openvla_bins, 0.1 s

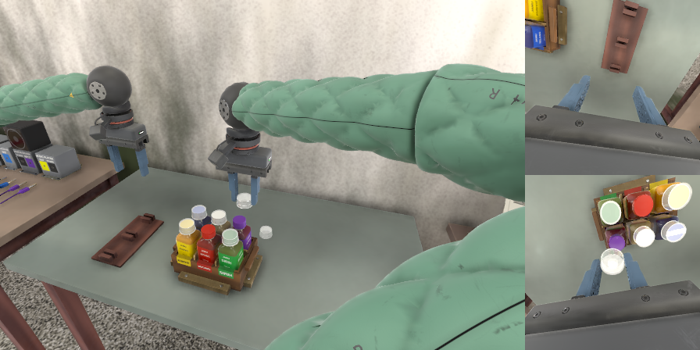R -41 50 621, -1 87 50, -96 -16 25, 36. L -343 -17 711, -1 87 50, -96 -16 25, 70. Camera 556, 2 -86 -50

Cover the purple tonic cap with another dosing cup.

126 127 128 128 128 128 72 128 128 128 128 128 128 161
